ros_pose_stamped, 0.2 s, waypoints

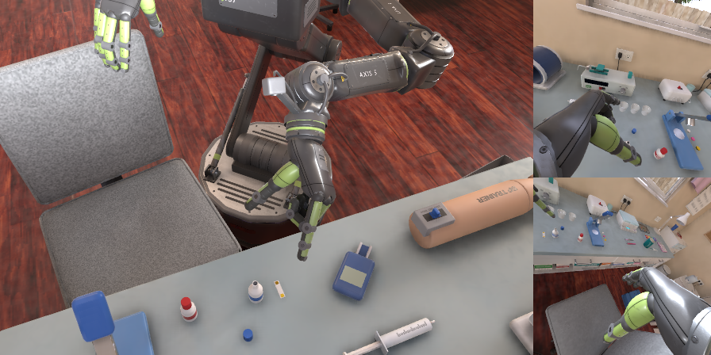R 493 -19 274, 0 0 -100, 100 0 0, 96, tips 15 -12 123, 21 106 124, 4 106 125, -13 107 122, -28 104 102. L 692 335 178, 67 -31 -67, -42 -91 0, 72, tips 15 12 123, 16 -105 124, 6 -43 74, -10 -40 66, -21 -39 60. Camera 1031 474 720, -59 -27 -76, -41 91 -1
right_pose: {position: {x: 0.4928, y: -0.0187, z: 0.2745}, orientation: {x: -0.707, y: -0.707, z: 0.001, w: 0.000}}
right_gripper: {position: 0.0960}
right_thumb: {thumb_x: 0.0149, thumb_y: -0.0120, thumb_z: 0.1231}
right_index: {index_x: 0.0211, index_y: 0.1056, index_z: 0.1242}
right_middle: {middle_x: 0.0039, middle_y: 0.1063, middle_z: 0.1253}
right_ring: {ring_x: -0.0126, ring_y: 0.1067, ring_z: 0.1216}
right_little: {little_x: -0.0282, little_y: 0.1043, little_z: 0.1022}
left_pose: {position: {x: 0.6919, y: 0.3354, z: 0.1781}, orientation: {x: 0.892, y: -0.197, z: 0.398, w: 0.088}}
left_gripper: {position: 0.0717}
left_thumb: {thumb_x: 0.0151, thumb_y: 0.0123, thumb_z: 0.1230}
left_index: {index_x: 0.0156, index_y: -0.1055, index_z: 0.1238}
left_middle: {middle_x: 0.0061, middle_y: -0.0434, middle_z: 0.0742}
left_ring: {ring_x: -0.0102, ring_y: -0.0404, ring_z: 0.0665}
left_little: {little_x: -0.0215, little_y: -0.0393, little_z: 0.0596}

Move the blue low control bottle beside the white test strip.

right_pose: {position: {x: 0.4928, y: -0.0184, z: 0.2745}, orientation: {x: -0.707, y: -0.707, z: 0.001, w: 0.000}}
left_pose: {position: {x: 0.6924, y: 0.3350, z: 0.1565}, orientation: {x: 0.892, y: -0.196, z: 0.398, w: 0.088}}
left_gripper: {position: 0.0716}
left_thumb: {thumb_x: 0.0150, thumb_y: 0.0119, thumb_z: 0.1231}
left_index: {index_x: 0.0157, index_y: -0.1056, index_z: 0.1242}
left_middle: {middle_x: 0.0061, middle_y: -0.0434, middle_z: 0.0741}
left_ring: {ring_x: -0.0102, ring_y: -0.0404, ring_z: 0.0663}
left_little: {little_x: -0.0212, little_y: -0.0394, little_z: 0.0597}
